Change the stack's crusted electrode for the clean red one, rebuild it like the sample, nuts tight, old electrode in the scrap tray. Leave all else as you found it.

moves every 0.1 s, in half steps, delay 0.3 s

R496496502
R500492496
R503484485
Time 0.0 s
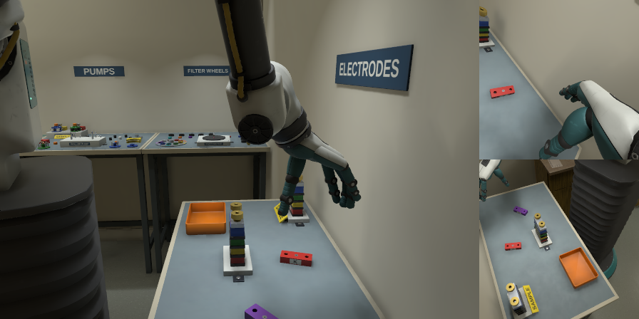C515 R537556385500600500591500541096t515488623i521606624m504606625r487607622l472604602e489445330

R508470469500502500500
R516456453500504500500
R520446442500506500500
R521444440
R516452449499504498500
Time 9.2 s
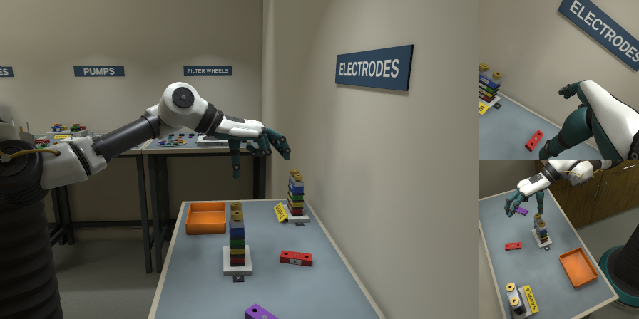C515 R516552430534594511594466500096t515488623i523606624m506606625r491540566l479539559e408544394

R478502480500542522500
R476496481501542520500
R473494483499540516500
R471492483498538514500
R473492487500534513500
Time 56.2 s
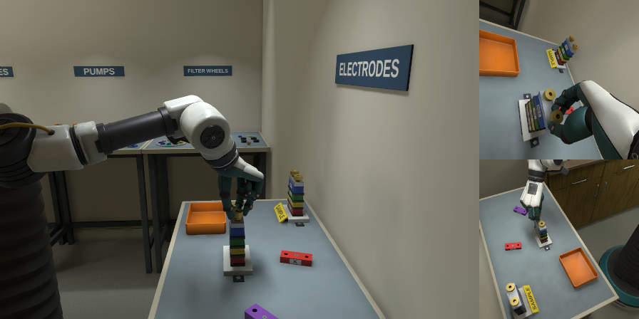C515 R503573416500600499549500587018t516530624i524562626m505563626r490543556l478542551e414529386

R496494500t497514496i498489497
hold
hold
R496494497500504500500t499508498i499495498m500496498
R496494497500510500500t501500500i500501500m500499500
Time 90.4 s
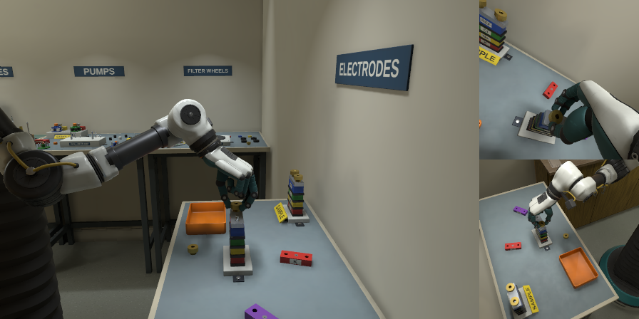C515 R503573428500600499600500506018t516529624i524562625m506562625r491540557l479541552e406547398

R497494499501412502500
R497496499501414502500t499513496r500502499
R499496498501414502500
R498496496503416501500
R497496499502422499500
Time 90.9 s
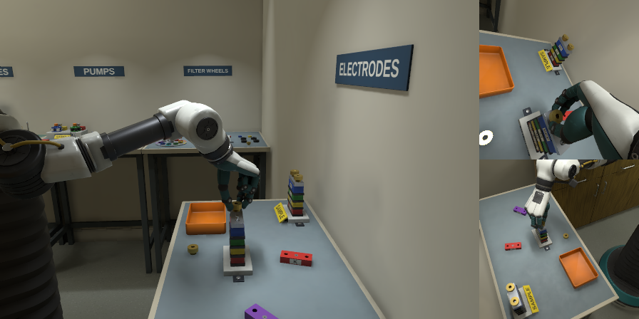C515 R503573428500600499569501573018t515530624i524563625m506562626r490541556l478542551e410538389

R496494500500450500500
R496494500501478502500
R496496497501496502500
hold
hold
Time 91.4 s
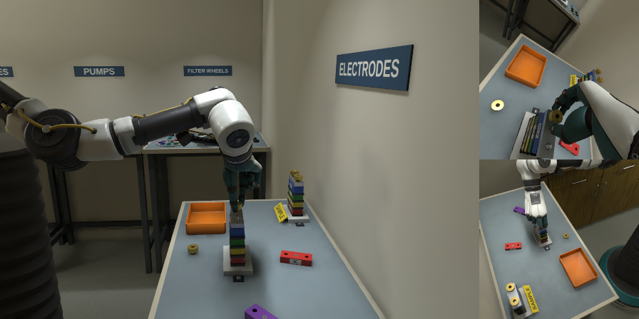C515 R503573428501600500515500599018t515530624i524562625m506562625r490543556l478542551e423530402

R497494499498504501500t499507498i499495499m500496498
R497496499498510501500t500499500i500499500m500499500
R496496497500538500500t500498500i500502500m500502500
R496496497500566500500t500496500i500504500m500504500
R495496498501584502500
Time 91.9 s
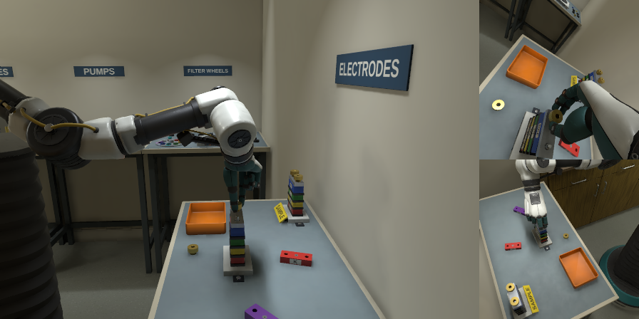C515 R503573428500600500517500599019t515529624i524563626m506563626r490543556l478542551e422530402

R496494502503588501500t500498500
R497496504502590499500m500501500
R497496504500590500500
R497498504500594500500
R499498503500600500500m500502500r500500501l500500501
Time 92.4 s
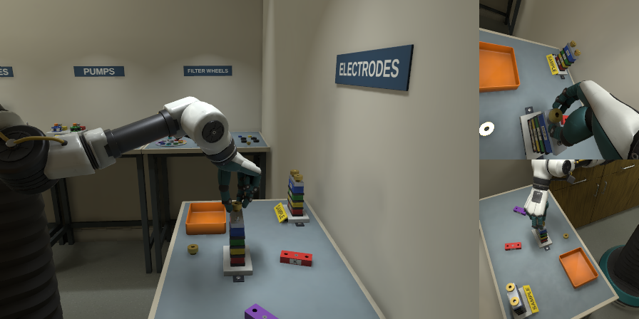C515 R503573427500600500575500566027t515525624i524567626m506567626r490543556l478542551e410537389

R499498503500608500500i500501500r500500503l500500503
R499498503500610500500r500499503l500499503
R496498502500612500500r500498507l501498505
R496498502498612501500r500499504l500499503
R498498501499612503500r500500504
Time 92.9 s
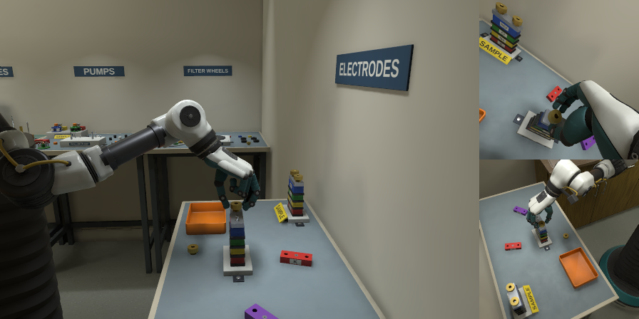C515 R503573428500600501598500482028t515525624i524568626m506569626r490542558l478541553e407550405

R497498504499610503500r500500502l500500502
R496498502499608503500r500500502
R496498502499596503500r500500502
R496496502498586501500r500499501l501500501
R494494501498568501500r500499501
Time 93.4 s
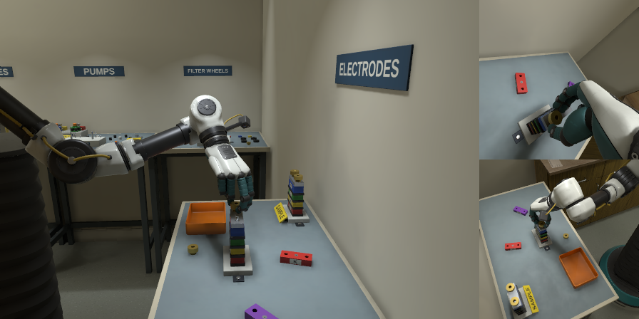C515 R503573428501600501540500408029t515525624i524568626m506569626r490541564l478540558e416545433

R494494501500538500500
Rl500499501
R496496500500502500500
hold
hold
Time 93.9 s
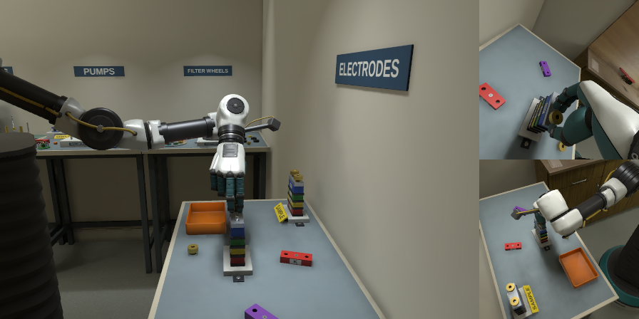C515 R503573428500600500493500400029t515525624i524568626m506569626r490540566l479539559e424531442

Rt500503501i500496500m500496500
R496496502500498500500t500504501i500494500m500494500
Rt500505500i500494500
R496498500500496500500i500494500m500494500
Ri499498499m500499499
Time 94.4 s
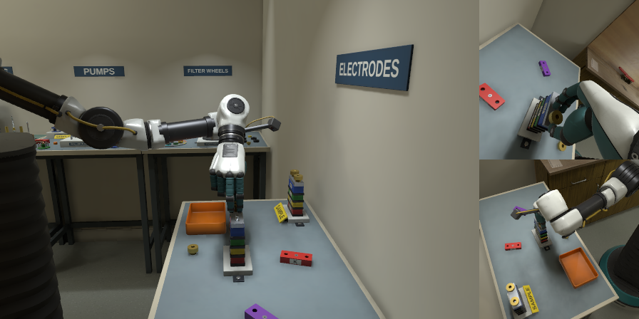C515 R503573428500600500493500400026t515526625i524566626m506567626r490540566l479539559e424531442

R497496499500492500500t500509498i499496499m500497498r500500499l500500499
R497496499500472500500t501516496i498494498m500495497r500500497l501500497
R497496499500446500500t501519494i499492497m500493497
R497496499500420500500r500500497l501501497
R497496499500402500500t501517495r500500497l501501497
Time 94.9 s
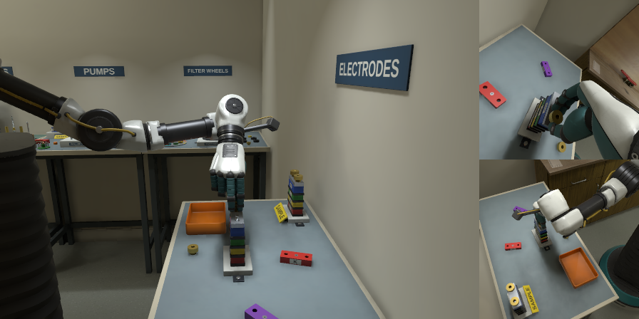C515 R503573428500600500503500400019t515529625i524562626m506563625r490540565l479539558e423534441

R496494497499392498500
R496494497501388497500i498492498r500500497l500500498
R497494499500386500500
R497494499500386500500r500501497l500500498
R497494499502388499500
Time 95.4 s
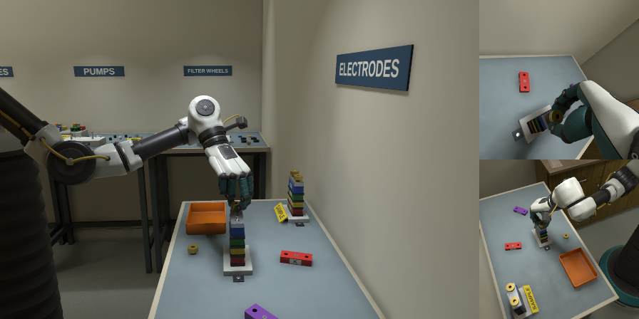C515 R503573428500600500576500435018t516529625i524562625m506562625r490540560l479540554e410550422

R497494499502388499500
R497494499502394499500t499516495r499501499l500501499
R497494499502400499500
R497494499502406499500
R497494499502408499500r500501499l500501499
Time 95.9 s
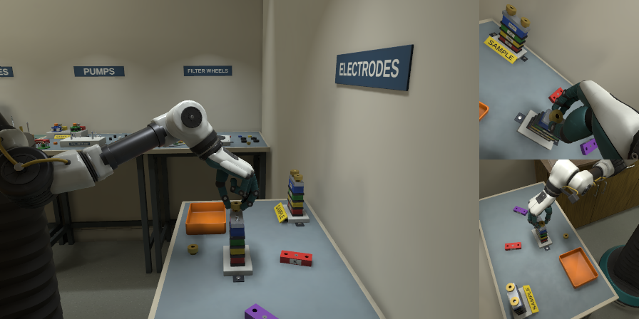C515 R503573428499600499598501519018t516530624i524563626m506563625r491541557l479540552e406547398

R499494498500410500500
R499494498500412500500
R499494498502412499500
R497494499502428499500
R496494502502460499500
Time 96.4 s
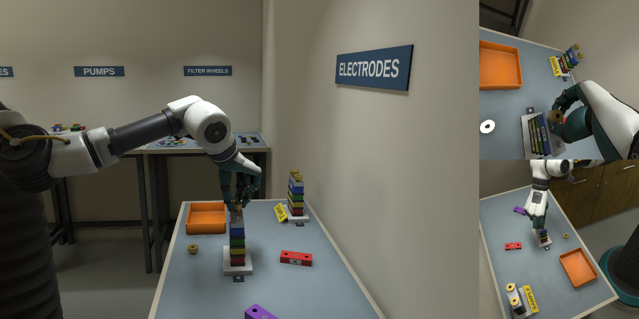C515 R503573428500600499553501585018t515530624i524563626m506563625r490542556l478542551e413536391

hold
R497494499500498500500
hold
hold
R496494502500502500500t500512497i499492498m500494498r500501500
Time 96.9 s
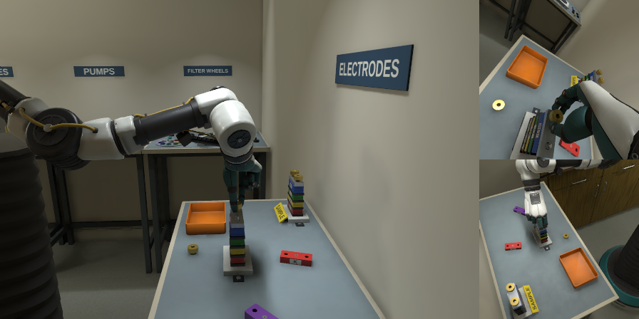C515 R503573428500600500515500599018t515530624i524563626m506563625r490542556l478542551e422530402

R497494499500510500500t500505499i500497499m500498499
R497494499500536500500t500499500i500501500m500501500r500499500
R497496499498566501500t500497500i500504500m500503500r500499500
R496496500500582500500t500496500i499505500m500505500
R495496503502588499500
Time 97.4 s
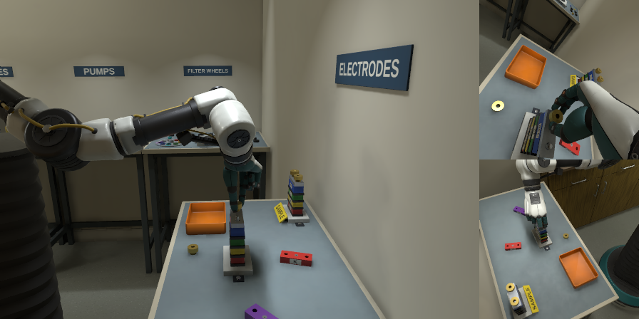C515 R503573428500600500526500597020t515529625i525564626m506564625r490542556l478542551e420531399

R495496503502588499500m500502500
R497496504500590500500r500500503l500499503
R497498504500592500500r500499504
R500498504500600500500r500499508l501498506
R499498503500606500500l500499503
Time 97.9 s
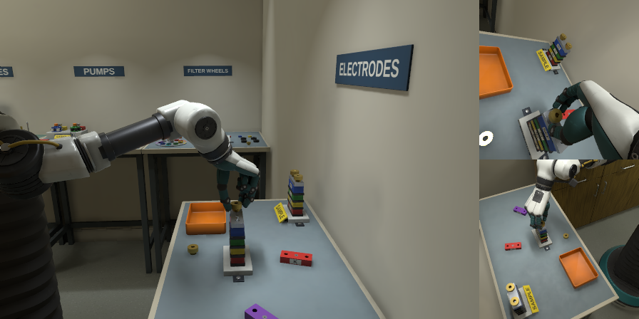C515 R503573428500600500585500552028t515525625i524569626m506568625r490542557l478541551e408539389

R499498503500612500500
R498498501498612501500r500500502l500500502
R496498502499610503500
R496498502499612503500
R496500502499612503500l501500502
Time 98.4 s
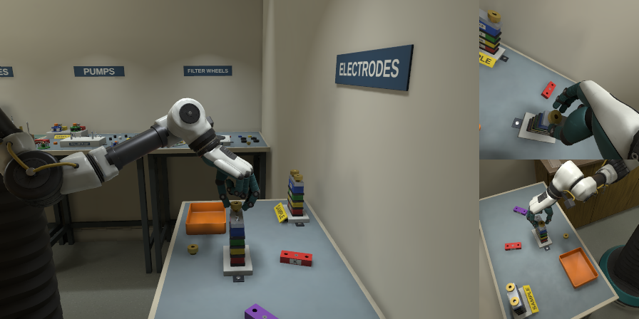C515 R503573428501600501593500463028t515525625i524569626m506568625r490540565l478539557e408551411

R496498502498608501500
R496498502498598501500
R495496503499586503500
R494494501501570502500
R494494501500540500500
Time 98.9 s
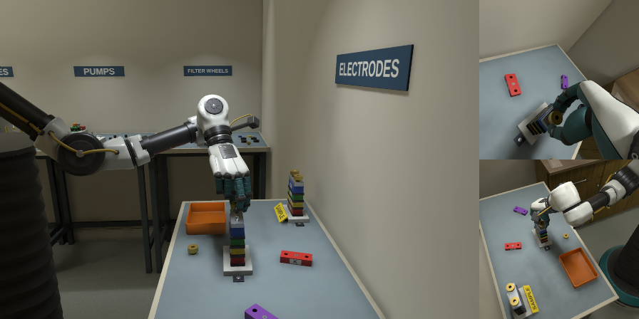C515 R503573428501600500524500403029t515525625i524569626m506568625r490540566l479539559e419541436

hold
hold
hold
R496496502500498500500t500504500i500494500m500497500
Rt500506500i500493500m500495500
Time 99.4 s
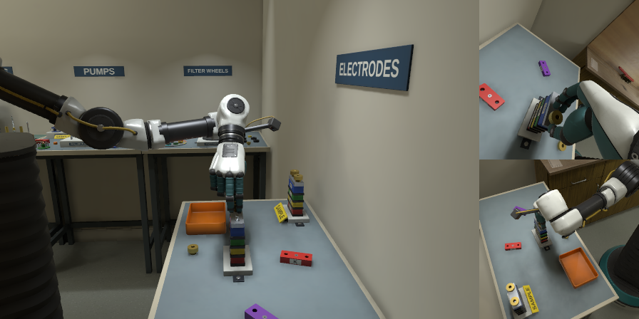C515 R503573428500600500492500400029t515525625i524569626m506568625r490540566l479539559e424531442

R498496501500498500500t500506500i500493499
R497496499500498500500t500500499i500493499m500495500
R497496499500496500500t500499499i500498499m500498500
R496496500500492500500t501509498i499496499m500498499
R496496502500472500500t501517496i499495498m500497498r500500497l500500497
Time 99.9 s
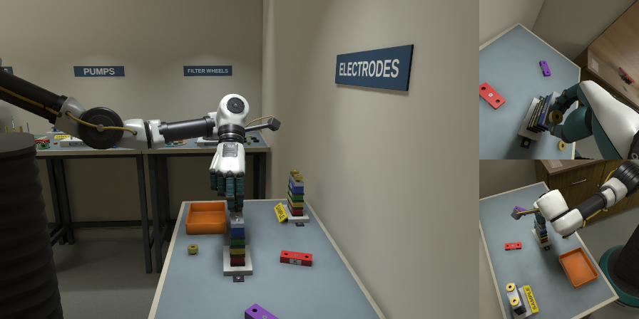C515 R503573428500600500494500400021t515527625i524563626m506564625r490540566l479539559e424531442

R496496502500446500500t502520495i498492498m500495498
R497496499500420500500t501518495i498491497m500494497r500500497
R496496497500402500500r500500497l501500498
R496496497499392498500l501501498
R497496499501390497500i499491497r500500497l501501498
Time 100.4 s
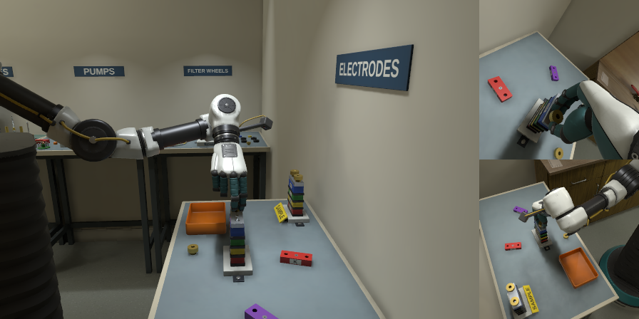C515 R503573428499600500529500404018t516529624i524563626m506563625r490540563l479539557e418542436

R497494499502388499500t500517495m500495498r500500497l500500498
R497494499500388500500
R497494499500386500500t499517495r500501497l500500498
R498494501500388500500
R498494501502394499500
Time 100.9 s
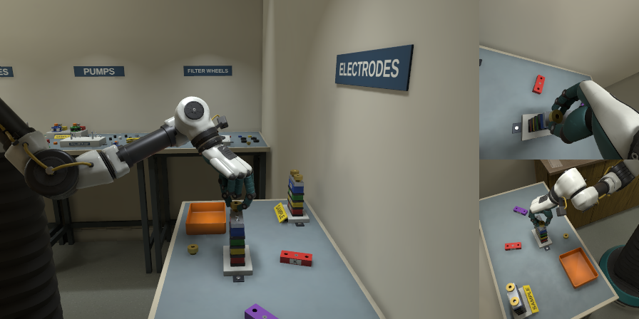C515 R503573428500600500595500470018t516529624i524562626m506562624r491540559l479540554e407551410

R497494499502400499500t499516495i498490497m500494498r499501499l500501499
R497494499503406501500
R497494499503408501500
R499494498503410501500r500502499l500501499
R499494498502414499500
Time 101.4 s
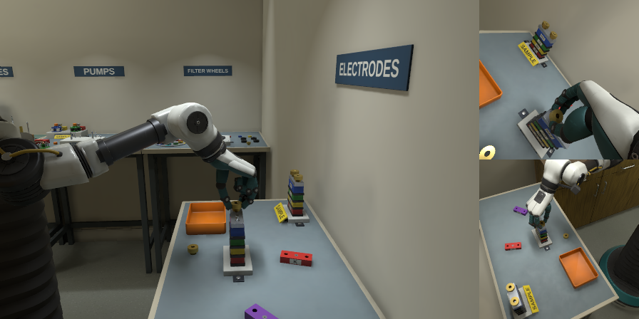C515 R503573428500600499586501551018t516530624i524563626m506563625r490541557l479541552e407541391

R499494498500414500500
R498494501500428500500
R496494502501460502500
hold
hold
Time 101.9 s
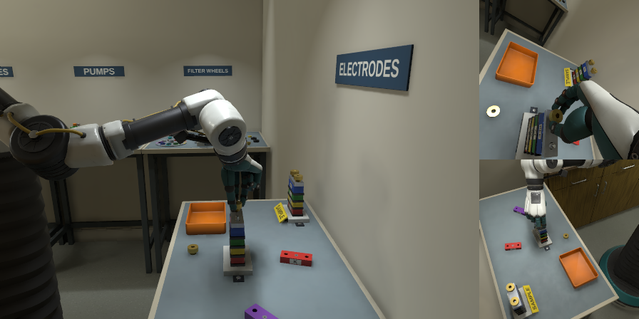C515 R503573428500600499526501597018t516530624i524563626m506564625r490543556l478542551e419532397

Rt499510497i499492497m500496498
hold
Rm500495498
Ri498492498
R496492500
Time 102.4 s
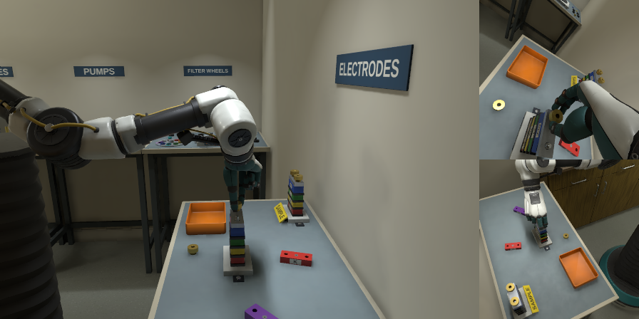C515 R503573428500600500515500599018t515530624i525563625m506564625r490543556l478542551e423529403

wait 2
R496494502500502500500t499509498i499494498m500496499
R496494502500508500500t500503499i500498499m500499499
R497494499499536498500t500499500i500501500m500501500
R497494499499564498500t500497500i500503500m500503500
R495494498502582499500t500497500i500504500m500504500
R494496501502586499500
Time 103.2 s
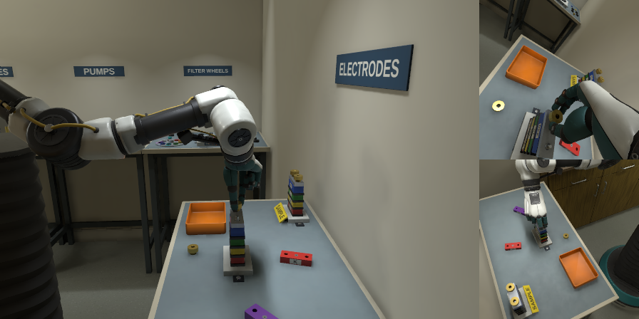C515 R503573428499600500520500598020t515528624i525563626m506564625r490543556l478542551e421531400

R495498503502588499500m500501500
R498498505500590500500
R498498505501594502500i499501500r500499502l500499501
R499496503500600500500m500501500r500498506l501498505
R498498501500608500500r500498504l500498504
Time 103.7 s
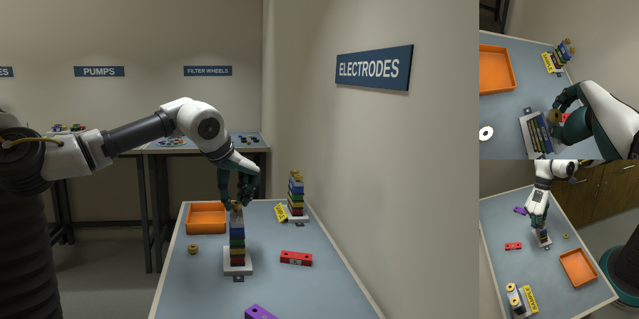C515 R503572428500600500580500559027t515525624i525568626m506568625r490543556l478542551e408539389

R498498501500612500500r500498507l501498506
R497498504500610500500
R497500504499610503500r500499505l501500504
R496500502499612503500r500500502l500500502
R496498502499612503500
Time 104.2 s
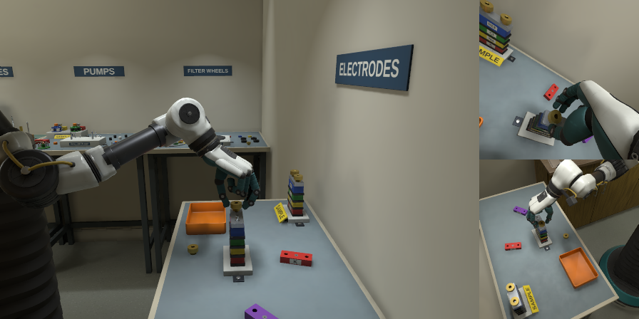C515 R503572428501600501596500472028t515525624i524569626m506568625r490540563l479539557e408551411

R496498502499608503500
R496496502499598503500
R495496503499590503500
R494494501498570501500
R494494501498536501500
